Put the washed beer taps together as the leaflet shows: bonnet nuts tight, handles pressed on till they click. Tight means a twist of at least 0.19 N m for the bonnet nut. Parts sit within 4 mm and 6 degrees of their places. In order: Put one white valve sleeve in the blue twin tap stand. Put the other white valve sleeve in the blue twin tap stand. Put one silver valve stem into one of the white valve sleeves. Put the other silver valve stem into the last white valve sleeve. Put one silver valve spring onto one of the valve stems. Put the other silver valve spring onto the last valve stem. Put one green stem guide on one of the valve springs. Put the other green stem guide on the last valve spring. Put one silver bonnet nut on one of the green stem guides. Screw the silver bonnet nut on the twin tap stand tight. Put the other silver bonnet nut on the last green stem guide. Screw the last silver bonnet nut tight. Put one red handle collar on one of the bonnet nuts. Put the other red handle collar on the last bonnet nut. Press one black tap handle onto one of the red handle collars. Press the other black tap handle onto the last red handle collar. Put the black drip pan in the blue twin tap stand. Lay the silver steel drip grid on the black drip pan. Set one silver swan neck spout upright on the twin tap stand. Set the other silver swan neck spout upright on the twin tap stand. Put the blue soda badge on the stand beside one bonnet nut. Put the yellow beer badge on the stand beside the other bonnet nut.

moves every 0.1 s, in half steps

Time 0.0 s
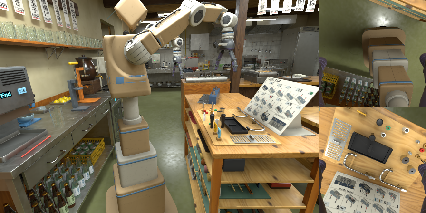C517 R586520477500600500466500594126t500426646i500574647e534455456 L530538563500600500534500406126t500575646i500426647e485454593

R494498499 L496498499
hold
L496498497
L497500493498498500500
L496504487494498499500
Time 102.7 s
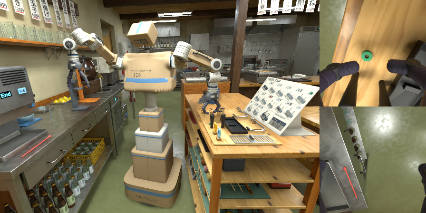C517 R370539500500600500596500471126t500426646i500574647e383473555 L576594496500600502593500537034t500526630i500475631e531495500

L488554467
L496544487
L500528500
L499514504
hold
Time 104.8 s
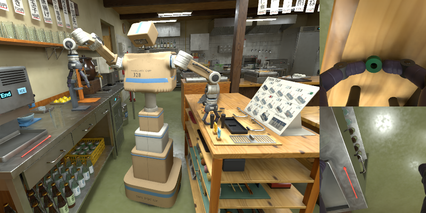C517 R370539500500600500596500471126t500426646i500574647e383473555 L575610492501600500593499537019t500520631i500484631e532508498

Lt500501499i500501499
Lt500499498i500504498
Lt500498498i500505497
Lt500496499i500505498
Li500505498
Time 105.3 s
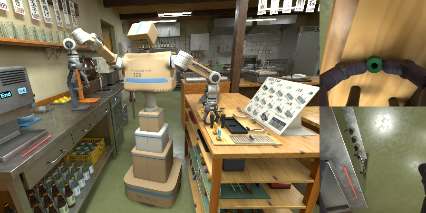C517 R371539500500600500596500471126t500426646i500574647e383473555 L575610492501600500593499537017t500519630i500486630e532508498

hold
hold
L500494502
L500490502
L499488504
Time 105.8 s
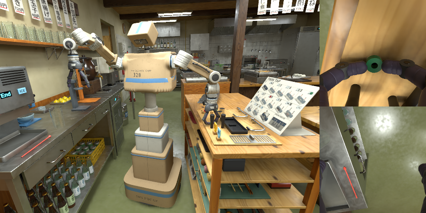C517 R371539500500600500596500471126t500426646i500574647e383473555 L575609492501600500593499538017t500519630i500486630e532507498

L499484504
L503458507
L509428514
L519412528
L527408538
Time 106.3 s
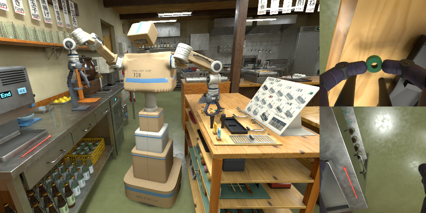C517 R370539500500600500596500471126t500426646i500574647e383473555 L578593496501600499593499537017t500519630i500486630e531498500

L532406543
L535408548
L537412550
L537412548
L537412550
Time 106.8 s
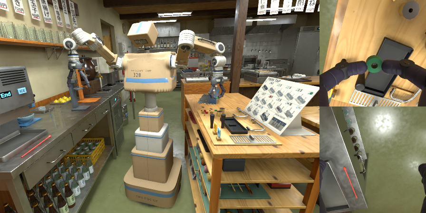C517 R371539500500600500596500471126t500426646i500574647e383473555 L588569508501600499593500537017t500519630i500486630e537481505

L537414550
L534424544
L526440534e513460527
L519456526e507468524
L513470519e504476519
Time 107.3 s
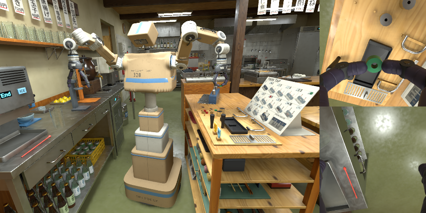C517 R371539500500600500596500471126t500426646i500574647e383473555 L596552517501600499593500537017t500519630i500486630e543468513

L506484511
hold
hold
hold
B498500503
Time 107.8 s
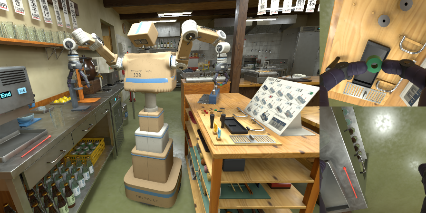C517 R371539500500600500596500471126t500426646i500574647e383473555 L596551518501600500593499537017t500519630i500486630e543467515

B494500513
B489501526
L501496506498500500500 B484501539
B479501552
B475501562
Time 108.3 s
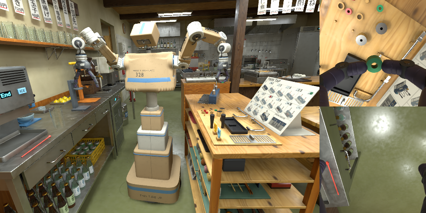C517 R388539495500600500599500485126t500426646i500574647e391472551 L609551544501600499587499550017t500519630i500486630e555466530

B472500568
B470500573
B470501573
B472501569
B473500566
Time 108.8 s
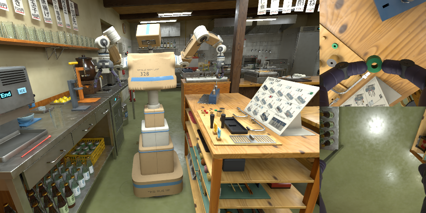C517 R422539491500600500599500512126t500426646i500574647e410473546 L622551598501600499570500571017t500519630i500486630e573466569

B476501557
B480501547
L498498502 B486500534
B491500521
hold
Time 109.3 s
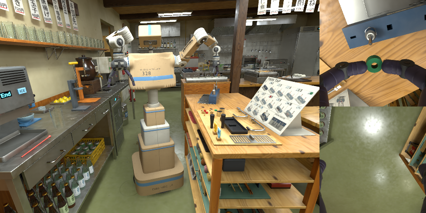C517 R439539493500600500597500525126t500426646i500574647e422473545 L622551625501600500560500580017t500519630i500486630e578466594

hold
L498516498 B500500500
L499536496500502500500
L499544494500504500500
L500540492500504500500
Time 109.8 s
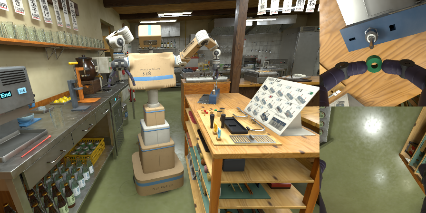C517 R439539493500600500597500525126t500426646i500574647e422473546 L623560624501600500561499579017t500519630i500486630e581470592

L499532496
L496520499
L496510499
Lt500496498i500504499
hold
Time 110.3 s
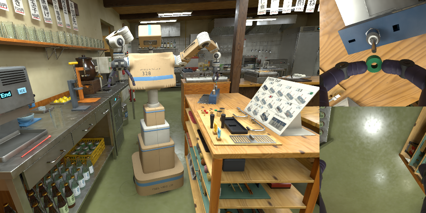C517 R439539493500600500597500525126t500426646i500574647e422473546 L623564623501600500562500579017t500519630i500485630e583474591

hold
L493508507t500498499i500503499
L487518512
L490520510
L495518505
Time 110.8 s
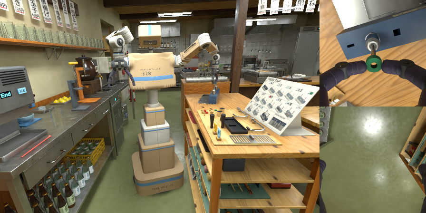C517 R439539493500600500597500525126t500426646i500574647e422473546 L621568624501600500562500579017t500519630i500485631e584476590

L496522501
L498528502
L498536502
L498538502
L498528502
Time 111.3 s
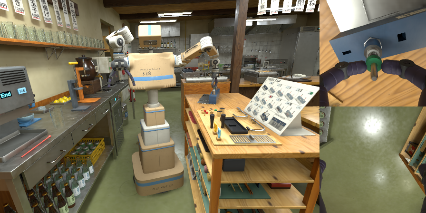C517 R439539493500600500597500525126t500426646i500574647e422473546 L621578624501600500562500579017t500519630i500485631e588482589

L498518502
L496508501
hold
hold
hold
Lt500499499i500502499
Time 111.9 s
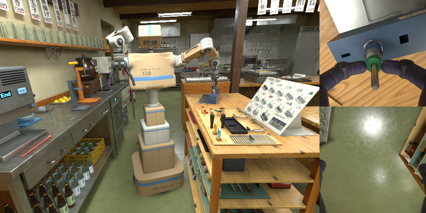C517 R439539493500600500597500525126t500426646i500574647e422473546 L621580624501600500562499579017t500519630i500485631e589484589

Lt500499500i500501500
Lt500502500i500498500
Lt500504500i500496500
Lt500509501i500490499
Lt500506500
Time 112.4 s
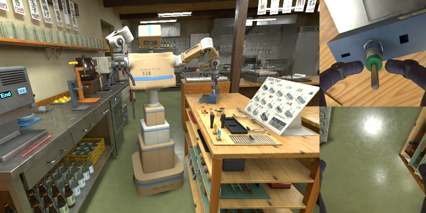C517 R439539493500600500597500525126t500426646i500574647e422473546 L621580624501600500562499579030t500526631i500479631e589484589

Lt500502500i500495500
hold
hold
Lt500499500
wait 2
L498472502
L498442502i500499500
